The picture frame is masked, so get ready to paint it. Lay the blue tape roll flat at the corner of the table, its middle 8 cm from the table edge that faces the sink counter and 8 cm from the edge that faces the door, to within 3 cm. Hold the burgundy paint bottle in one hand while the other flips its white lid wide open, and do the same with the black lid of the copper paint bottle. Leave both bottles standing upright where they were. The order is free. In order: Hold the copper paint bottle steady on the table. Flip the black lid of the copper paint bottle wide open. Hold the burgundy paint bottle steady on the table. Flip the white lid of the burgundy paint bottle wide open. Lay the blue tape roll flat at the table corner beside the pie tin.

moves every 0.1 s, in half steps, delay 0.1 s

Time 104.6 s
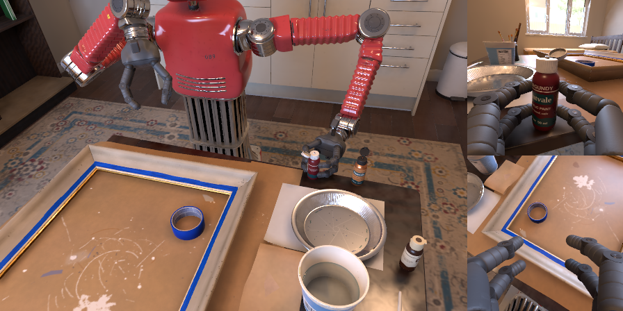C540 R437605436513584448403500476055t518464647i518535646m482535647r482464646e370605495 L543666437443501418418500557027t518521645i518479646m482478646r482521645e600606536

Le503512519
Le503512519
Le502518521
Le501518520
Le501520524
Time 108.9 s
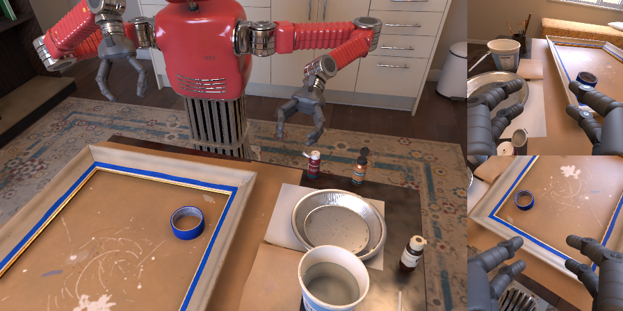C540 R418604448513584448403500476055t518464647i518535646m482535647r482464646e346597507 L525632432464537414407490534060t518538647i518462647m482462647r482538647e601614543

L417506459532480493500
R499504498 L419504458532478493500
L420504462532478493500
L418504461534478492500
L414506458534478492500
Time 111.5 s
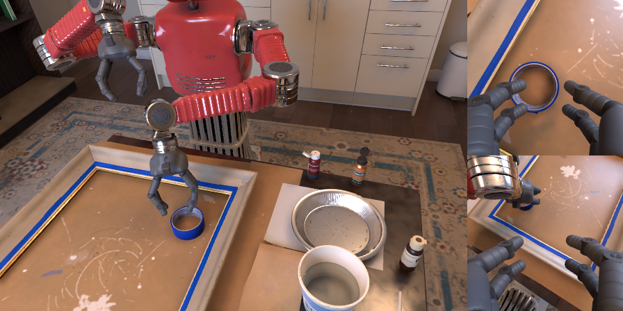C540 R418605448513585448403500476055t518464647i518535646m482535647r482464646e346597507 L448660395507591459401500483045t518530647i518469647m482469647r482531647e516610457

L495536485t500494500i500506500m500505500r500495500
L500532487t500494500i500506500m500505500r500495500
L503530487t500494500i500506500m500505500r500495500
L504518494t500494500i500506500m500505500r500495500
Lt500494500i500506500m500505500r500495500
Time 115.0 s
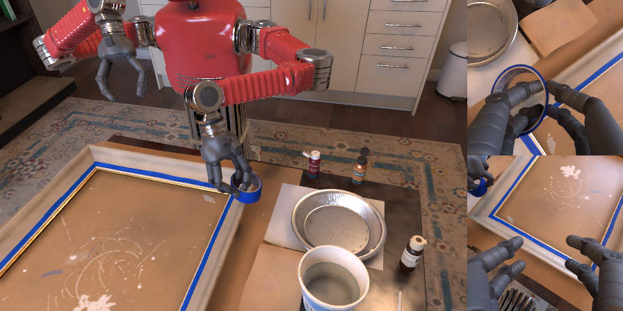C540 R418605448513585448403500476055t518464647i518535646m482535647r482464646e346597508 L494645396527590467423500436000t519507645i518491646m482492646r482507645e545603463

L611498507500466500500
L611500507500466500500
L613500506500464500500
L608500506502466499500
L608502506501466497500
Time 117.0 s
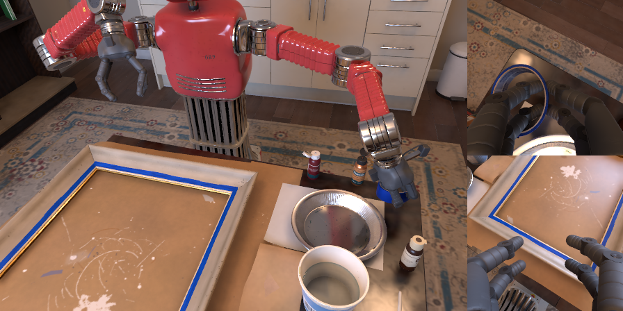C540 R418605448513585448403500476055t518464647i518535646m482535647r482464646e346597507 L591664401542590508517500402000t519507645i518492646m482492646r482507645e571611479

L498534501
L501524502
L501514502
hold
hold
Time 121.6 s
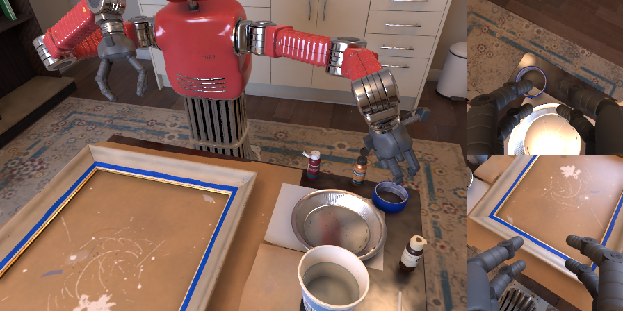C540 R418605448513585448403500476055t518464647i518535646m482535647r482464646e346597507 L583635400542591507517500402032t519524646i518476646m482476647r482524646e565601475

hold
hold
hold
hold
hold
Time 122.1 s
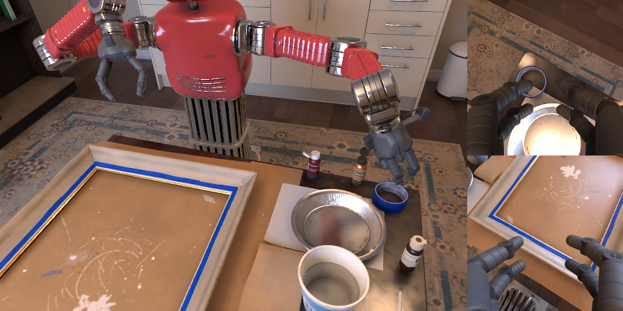C540 R418605448513585448403500476055t518464647i518535646m482535647r482464646e346597507 L583635400542591507517500402032t519524646i518476646m482476647r482524646e565601475

done
